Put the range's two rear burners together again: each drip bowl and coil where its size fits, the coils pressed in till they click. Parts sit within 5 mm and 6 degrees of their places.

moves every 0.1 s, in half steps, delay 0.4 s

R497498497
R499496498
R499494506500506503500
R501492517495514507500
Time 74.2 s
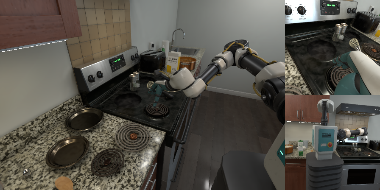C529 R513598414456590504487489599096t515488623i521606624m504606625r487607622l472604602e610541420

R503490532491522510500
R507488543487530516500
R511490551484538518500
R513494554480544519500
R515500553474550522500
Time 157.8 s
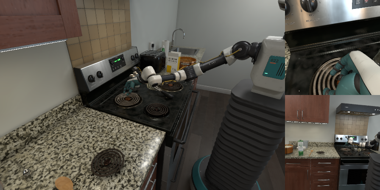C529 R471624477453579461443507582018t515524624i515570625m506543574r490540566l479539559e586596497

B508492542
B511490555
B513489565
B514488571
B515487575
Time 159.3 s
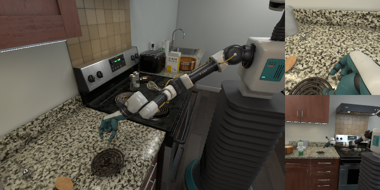C529 R459624368477579443411507546018t515524624i515570625m506543574r490540566l479539559e551596441

hold
hold
hold
hold
R504496499t500501500i500501500
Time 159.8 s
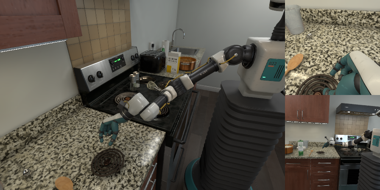C529 R460624364478579442410507544018t515524624i515570625m506543574r490540566l479539559e550596439

R507504486502500499500t500505500i500497500
R511512470505498496500
R516520453508498494500
R517522449508498494500i500497500
R517518455506498495500t501508498i501492498m500500499r500500499l500500499
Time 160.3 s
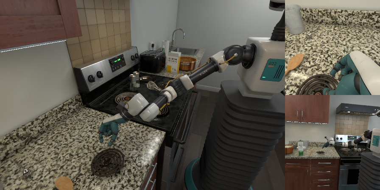C529 R459624364478579443411507544018t515524624i515570625m506543574r490540566l479539559e550596438

R514510470505500496500t500501500i500498500m500501500r499500500l500501500
R507502486503500497500t501509498i501493498m500500499r500500499l500500499
Rt499496501i499502501m500500501r500500501l500500501
Rt500506499i500495499m500500499r500500499l500500499
Rt499494501i499504501m500500501r500500501l500500501
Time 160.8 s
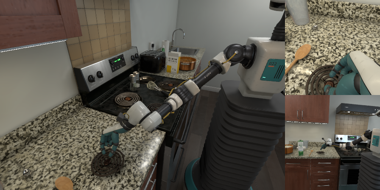C529 R463630353483583447410509543006t516532623i516563624m506543574r490540566l479539559e555599423

Ri499503501
R501506504
R495524512
R492534515502500499500
R492532512r500500499
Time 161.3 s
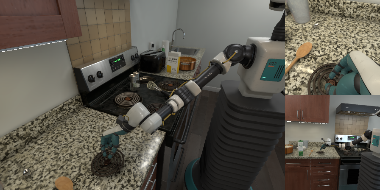C529 R463630352483583447410509543006t515532624i516562624m506543574r490540566l478539559e556599419

R498524507
R503520503
R506514501t500505500i500495500
R504506499
R504504502t500499500i500495500
